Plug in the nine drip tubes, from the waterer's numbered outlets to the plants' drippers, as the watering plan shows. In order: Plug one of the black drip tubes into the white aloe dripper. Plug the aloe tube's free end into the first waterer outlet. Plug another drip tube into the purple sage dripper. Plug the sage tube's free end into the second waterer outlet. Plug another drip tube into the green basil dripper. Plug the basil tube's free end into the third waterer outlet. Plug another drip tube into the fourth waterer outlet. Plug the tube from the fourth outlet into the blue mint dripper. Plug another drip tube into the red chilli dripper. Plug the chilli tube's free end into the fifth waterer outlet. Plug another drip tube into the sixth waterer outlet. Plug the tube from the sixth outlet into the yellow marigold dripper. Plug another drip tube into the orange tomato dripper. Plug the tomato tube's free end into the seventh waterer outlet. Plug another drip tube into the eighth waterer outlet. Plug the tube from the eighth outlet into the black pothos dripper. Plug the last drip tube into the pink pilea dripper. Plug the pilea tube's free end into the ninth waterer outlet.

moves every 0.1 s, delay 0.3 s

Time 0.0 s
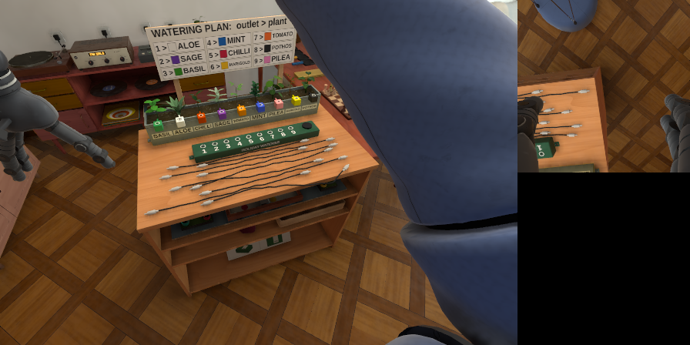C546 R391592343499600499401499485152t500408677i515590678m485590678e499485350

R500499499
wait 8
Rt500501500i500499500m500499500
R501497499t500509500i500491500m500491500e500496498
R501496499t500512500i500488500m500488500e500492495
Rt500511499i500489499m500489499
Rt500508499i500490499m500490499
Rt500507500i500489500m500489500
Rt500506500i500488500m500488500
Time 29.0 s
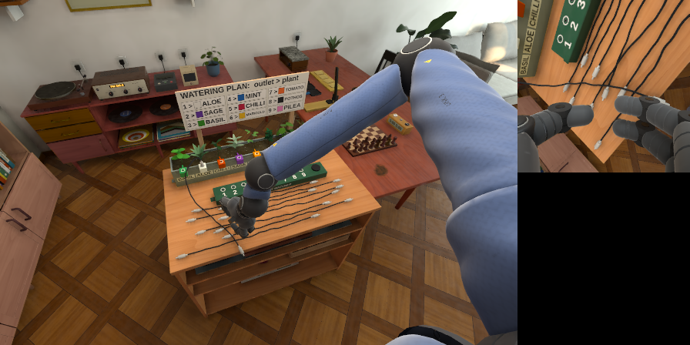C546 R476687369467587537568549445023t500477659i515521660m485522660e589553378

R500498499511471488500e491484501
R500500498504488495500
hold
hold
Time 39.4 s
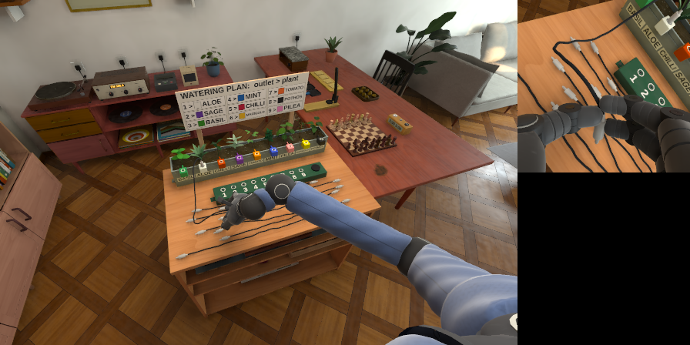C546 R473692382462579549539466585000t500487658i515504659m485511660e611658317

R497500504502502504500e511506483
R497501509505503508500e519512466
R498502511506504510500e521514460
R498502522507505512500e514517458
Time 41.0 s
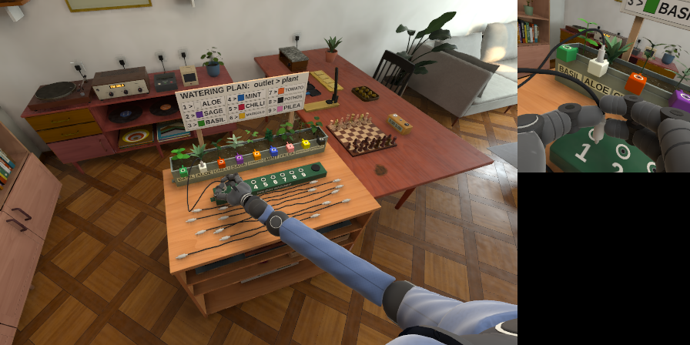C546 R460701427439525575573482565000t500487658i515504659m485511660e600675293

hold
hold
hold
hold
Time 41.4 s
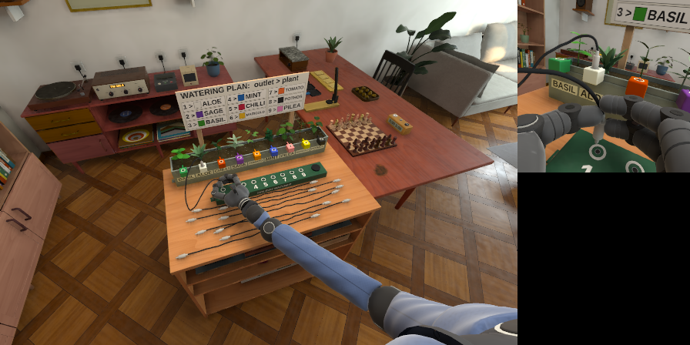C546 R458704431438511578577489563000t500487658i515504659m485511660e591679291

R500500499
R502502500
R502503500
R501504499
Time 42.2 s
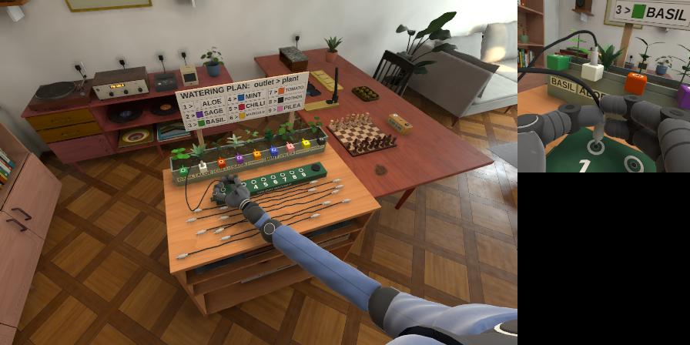C546 R458706431438511578577489563000t500487658i515504659m485511660e591679290

R499504499
R499505499500500499500
R499506499
R499507499499500499500
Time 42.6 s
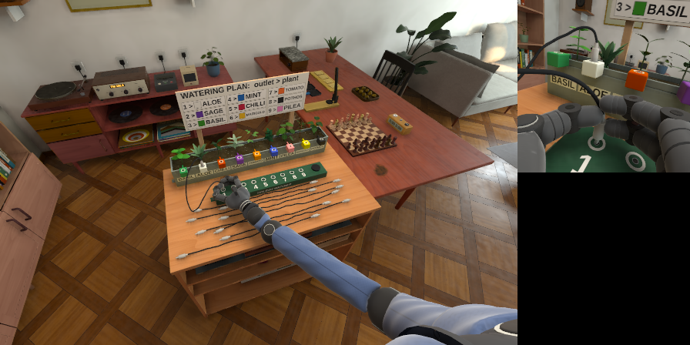C546 R458708431438511578577489563000t500487658i515504659m485511660e590680290

R499507499
R499508499
R500508498
R500505499
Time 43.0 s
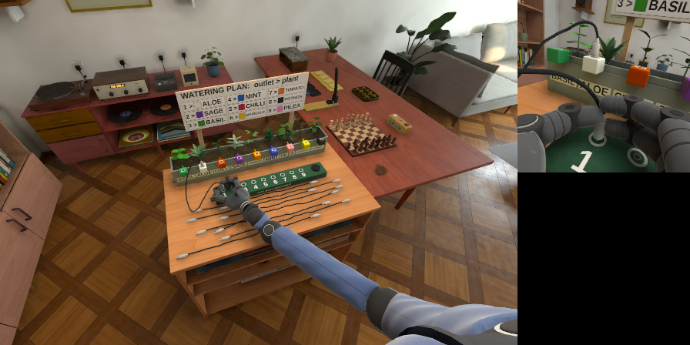C546 R458709432438511578577489563000t500487658i515504659m485511660e590680290

R499505499
hold
hold
R500503499t500513492i500491495m500489494
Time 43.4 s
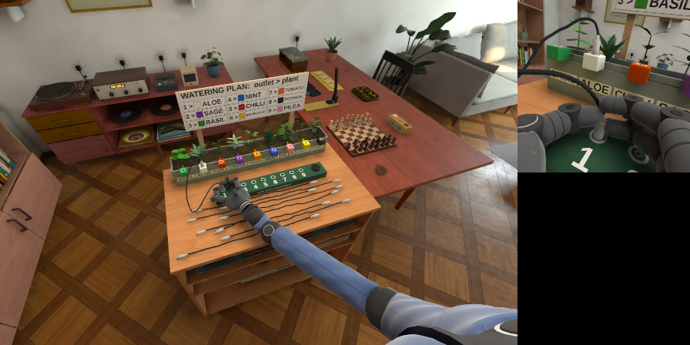C546 R458711432438512578577489563000t500487658i515504659m485511660e589680291

R500501498t500504497i500501498m500497497
R502500496t500493501i500513501m500507500
R505498492501500499500t500490502i500517501m500510500
R510496486502499497500t500489502i500516501m500511500e518497495
R515492481504499494500t500494500i500509501m500506501e526494494
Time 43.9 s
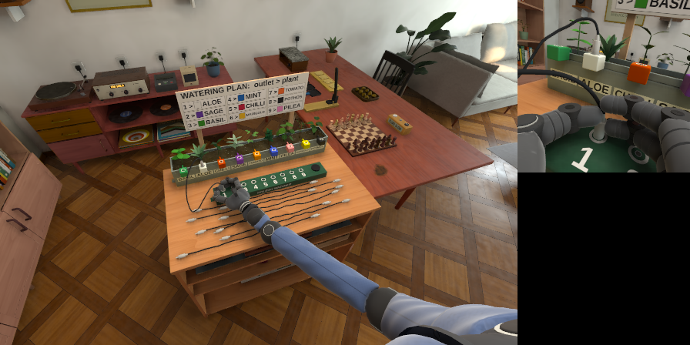C546 R458710432438512578577489563000t500487658i515506659m485512660e589680290

R524491477506498489500t500498499i500503500m500502500
R531491475508498485500
R537491479508497483500i500499500
R539493483507497482500t500501500
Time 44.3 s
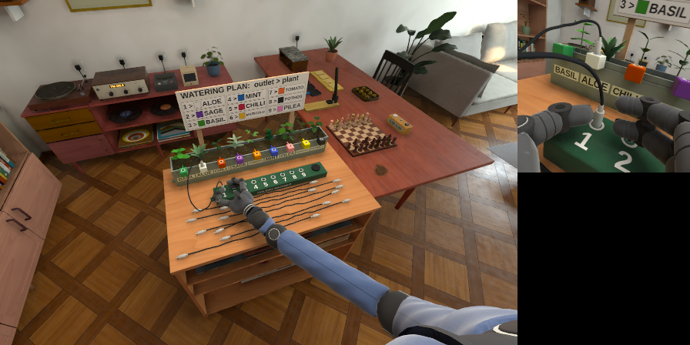C546 R464709425438513578575481563024t500476659i515522660m485522660e596679287

R540494485506496482500e549475501
R540495485505496482500e549472503
R542494487504496481500
R542494487502495481500
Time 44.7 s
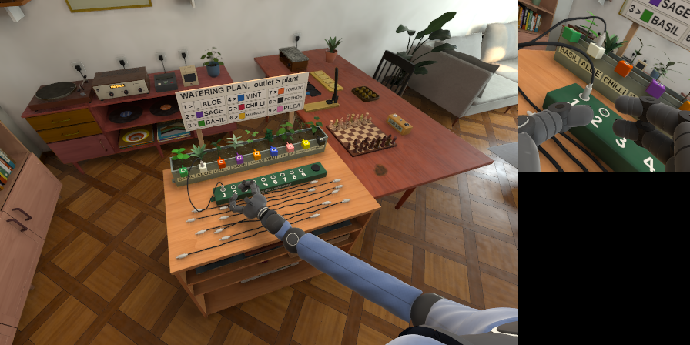C546 R480706417440521577565457563023t500477659i515522660m485522660e615673284

R541494488501495481500
R541494488500495481500
R541494489498494481500e541460510
R541494490496494482500e540457513
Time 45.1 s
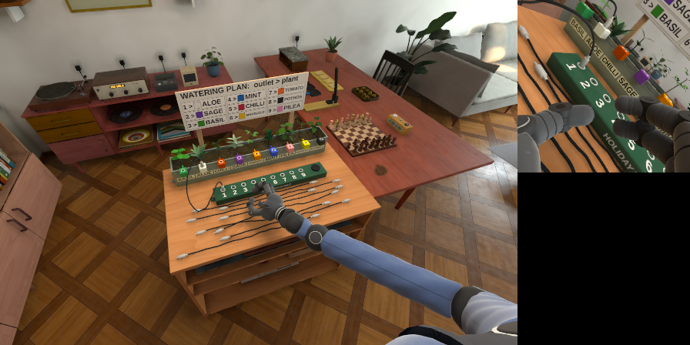C546 R498704412442534574546438564022t500477659i515522660m485522660e635661285

R542494490495494482500e536457514
R542495490493494482500e532458513
R542495491492494482500e527458515
R541496491491495483500e522461516
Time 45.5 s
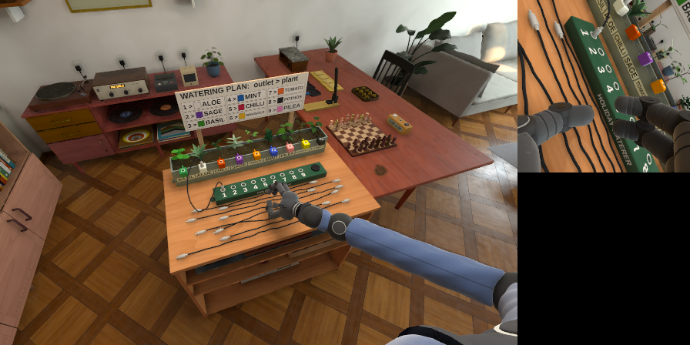C546 R515703407448551569523431568022t500477659i515522660m485522660e651645288

R541497490489495483500
R541498490488495484500
R541500491487495484500
R541505491487496485500
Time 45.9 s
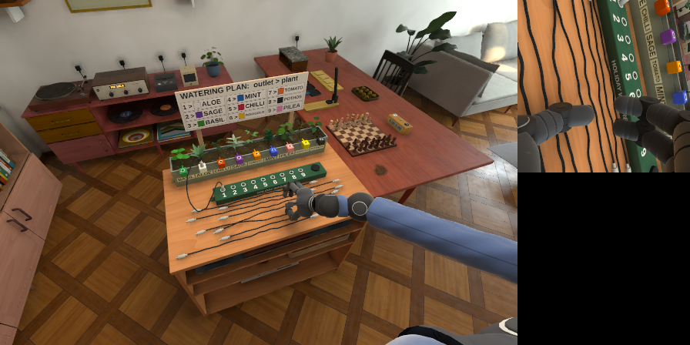C546 R533702402458570559500436577022t500477659i515522660m485522660e663628293

R537513493486496485500
R530521494485497485500
R518526497484497485500
R506527499484498486500
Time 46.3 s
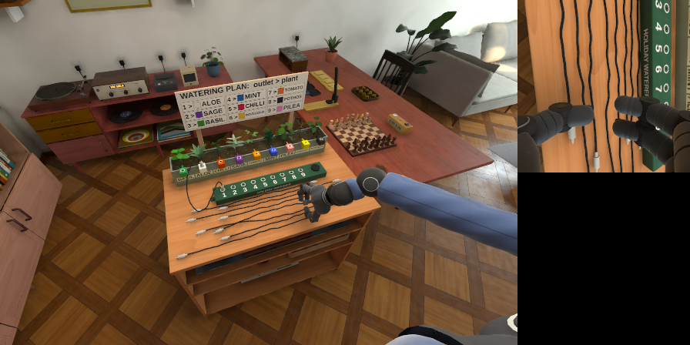C546 R551704398472586543482451585022t500477659i515522660m485522660e667617299

R499523501484499486500e457514547
R497518501485499486500e456510547
R497511501488499489500e464504539
R497506500492500493500e476499527
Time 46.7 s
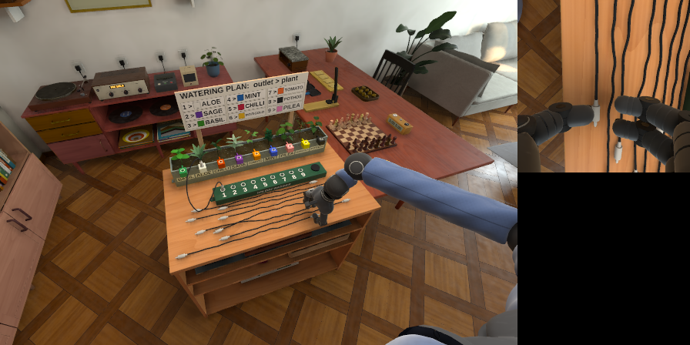C546 R559716396488597523471475592022t500477659i515522660m485522660e658619311

R498502500496500496500e487498515
hold
hold
hold
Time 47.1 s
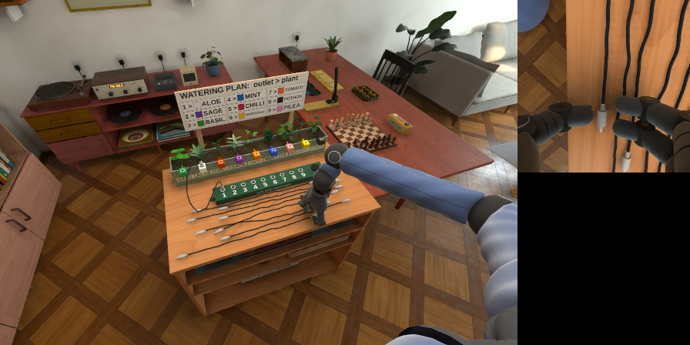C547 R559721396500600508468492594022t500477659i515522660m485522660e646621325

hold
hold
R499502499e501498501
R500507500e501496503
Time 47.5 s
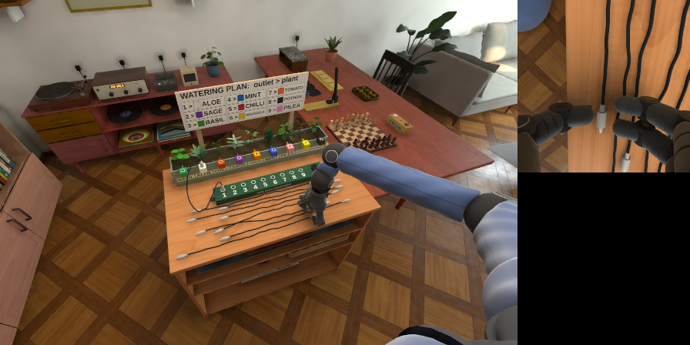C546 R559722396501600508467493594022t500477659i515522660m485522660e644621327

R501511500500501500500e501493505
R500512500t500504500i500496500m500496500e501490506
R499509499t500505500i500495500m500495500e501491505
R499505499i500495500m500495500e501493504
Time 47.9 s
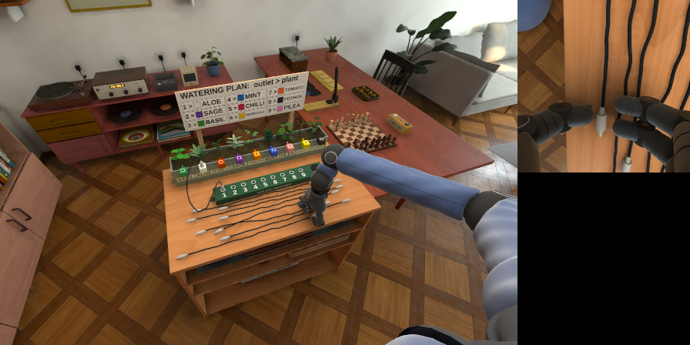C546 R559724397501600508468493594022t500477659i515522660m485522660e644620328

R500502499t500504500i500495500m500495500e502493504
Ri500495500m500495500e502493504
Rt500503500i500495500m500495500
Rt500503500i500495500m500495500
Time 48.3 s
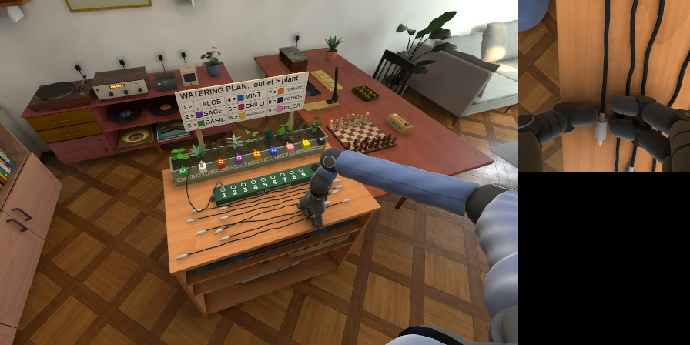C546 R559728397501600508468493595013t500482658i515517660m485518660e644617331

Rt500504500i500495500m500495500
Ri500495500m500500501
Rt500498500i500495500m500501500
Ri500494500
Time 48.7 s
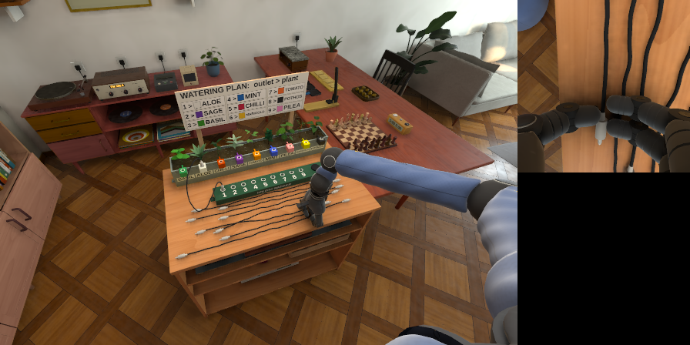C546 R559727397501600508468493595005t500485659i515512660m485514660e645614332

Ri500494499
Rt500503499i500498498m500498499
R499498498t500509496i500495496m500493497
R499495498t500514492i500491493m500489494
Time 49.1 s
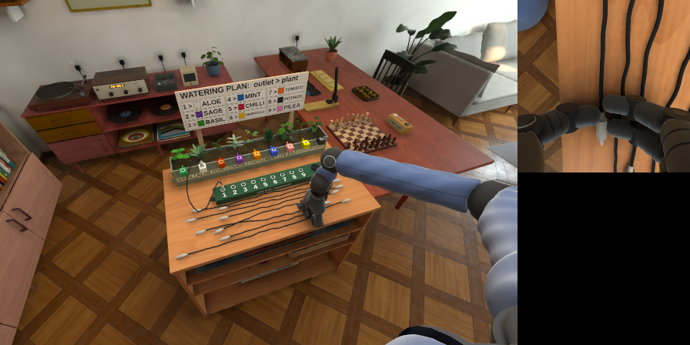C546 R559727397501600508468493595004t500484658i515507661m485515660e645614332

R499489498t500514491i500489493m500488494e502489505
R500484499t500511494i500491495m500491496e504481508
Rt500508496i500493496m500493497e503486506
R499495499
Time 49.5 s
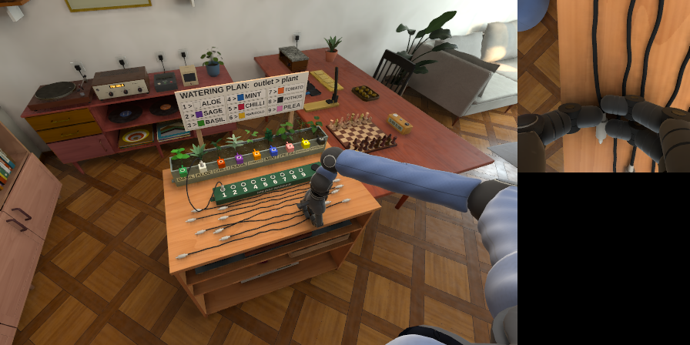C546 R559726397501600508468493595000t500488657i515506659m485512659e645614332

Rt500506497i500495497m500495498
R499498499t500504498i500496498m500496499
R500498499500501500500t500502499i500498499m500498499
R500494499502502502500m500498499
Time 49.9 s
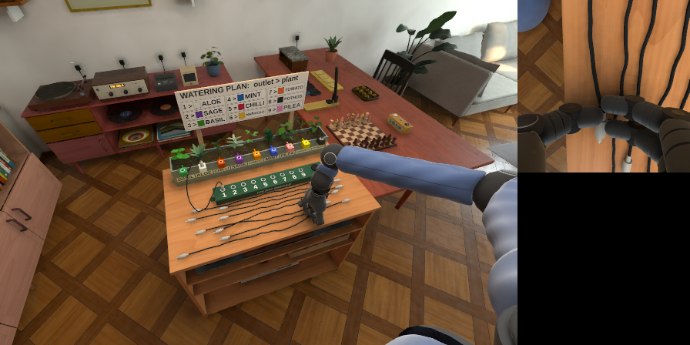C546 R559723397501600508468493595000t500488657i515506660m485512659e646609334

R499488498503504504500
R500479497506506506500t500503499
R500471497508508509500
R500460498509509511500
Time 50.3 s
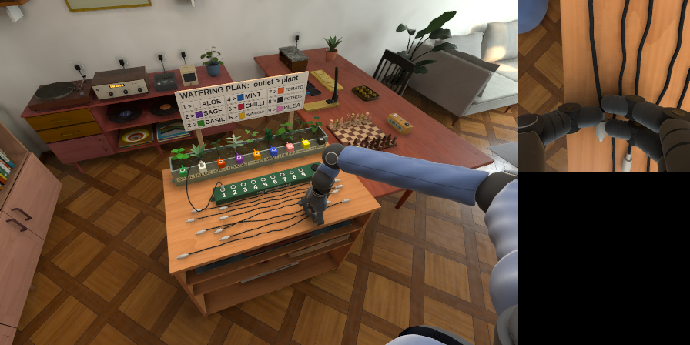C547 R559722397499600509470491595000t500487658i515506660m485513660e647608333

R499451500508509511500
R495448502508509512500e528477477
R489449506508509512500e524479480
R482454513507509513500e514486487
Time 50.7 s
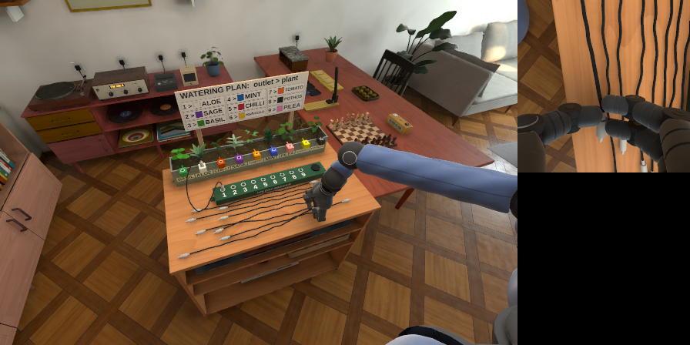C546 R559708397489597521484477596000t500487658i515507660m485513660e657604325

R474461519507508513500
R468470524507508513500
R464477526506508513500
R461483528506508514500
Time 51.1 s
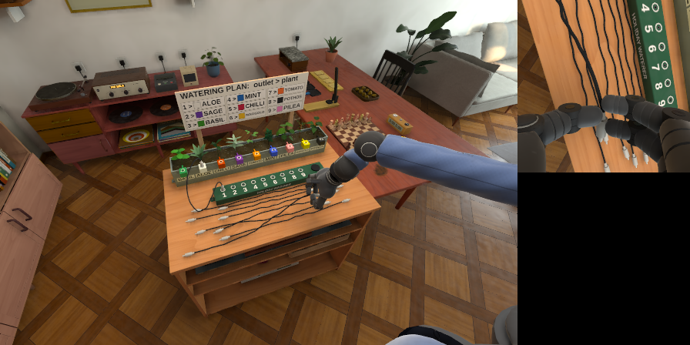C546 R553688402476591534502466594000t500487658i515507660m485513660e666596318

R460486529507507514500
R460489529506507515500e488518504
R459492530506507515500e486521505
R458494531506507515500e483525505
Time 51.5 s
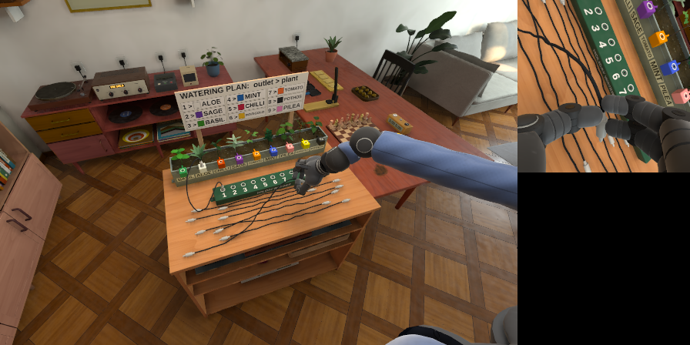C546 R538679414464582544520460590000t500487658i515507660m485513660e663599320

R459496531506507515500e480528505
R458496530506507515500e478529504
R458497530505506516500e476530504
R459498530505505516500e473531505
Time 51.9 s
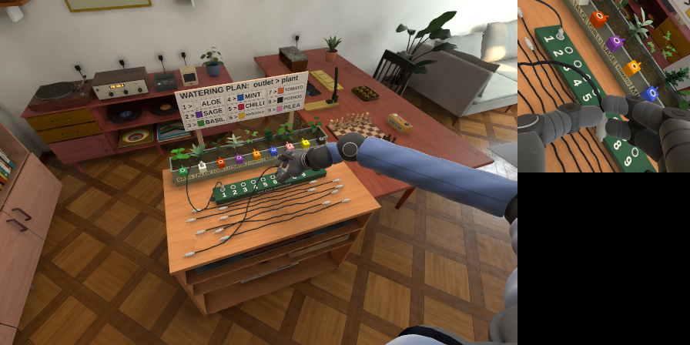C546 R520675427453570554537460584000t500487658i515507660m485513660e656608323

R459498531505505516500e470533505
R459499531505505516500e466533505
R459501531504505516500e463533505
R460503529504504516500e462532505
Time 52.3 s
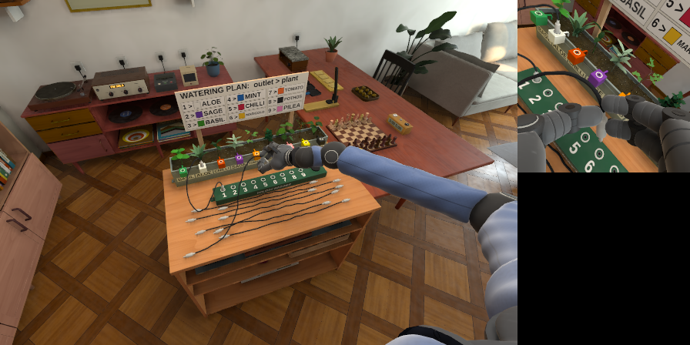C546 R503674441444555562552465578000t500487658i515507660m485513660e646620326

R463505527504504516500e462532503
R469507523504504517500e463531499
R475512518504503517500
R482515513504502517500
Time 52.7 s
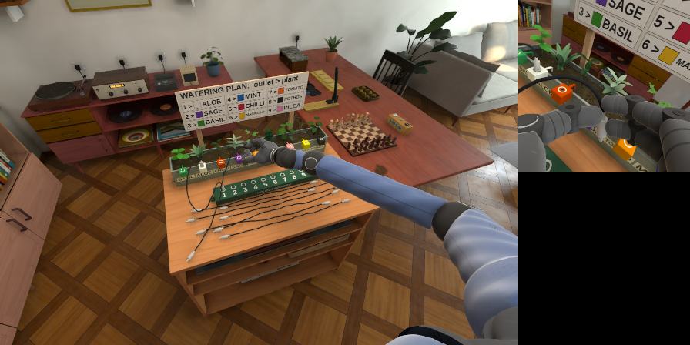C546 R486674454437538567563476573000t500487658i515507660m485513660e631633329

R488515509503502516500
R493513505502501512500
R495509501502501507500
R498502500502501504500
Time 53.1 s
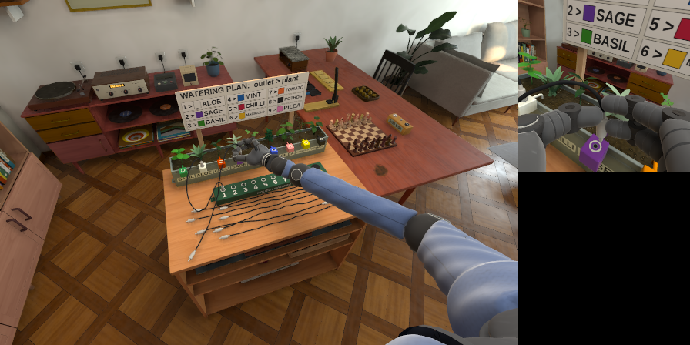C546 R478679462432519571570489570000t500487658i515507660m485513660e617645328

R499500499
hold
hold
hold
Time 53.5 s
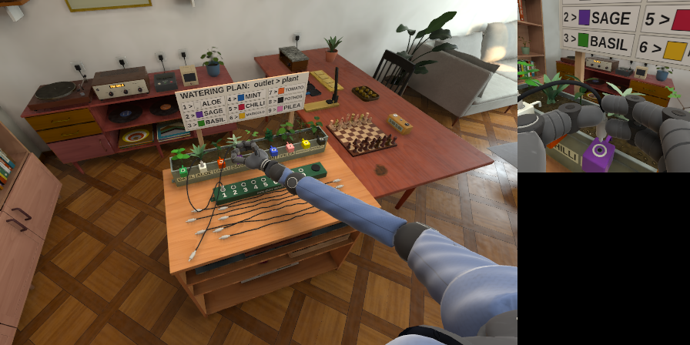C546 R476682464431510572572495569000t500487658i515507660m485513660e611651325

R500499497
R500500496
R501502497
R500503498
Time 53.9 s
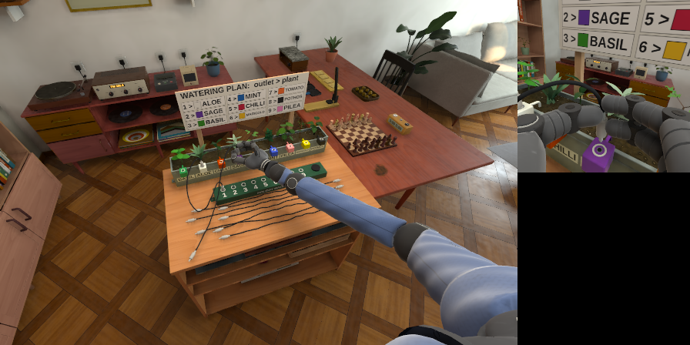C546 R476682464431510572572494569000t500487658i515507660m485513660e611652324

R499503499
R499503499
R499503499
R499503499
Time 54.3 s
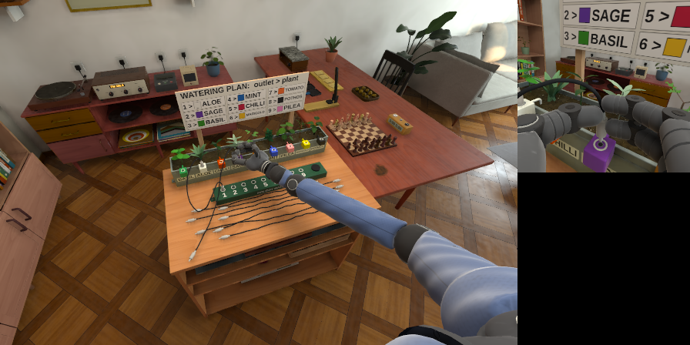C546 R477684463431510572572495569000t500487658i515507660m485513660e611652324

R500503499499500500500
R500504500498500500500e500498503
R500506500497500500500e499498503
R500507500497501501500e498500501
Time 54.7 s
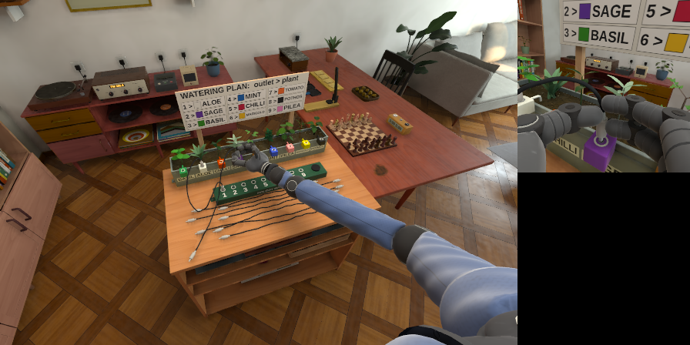C546 R477686463431510572572495569000t500487658i515507660m485513660e610653323

R500508499e497502500
R500509498e497503499
R500508498
R500507499
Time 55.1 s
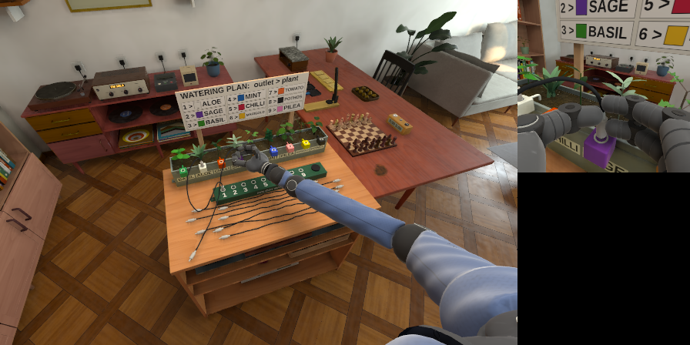C546 R477687464432512572572498569000t500487658i515506660m485513660e610652324

hold
hold
R500503498t500501499i500499499m500498499
R501500498t500497500i500505500m500503500
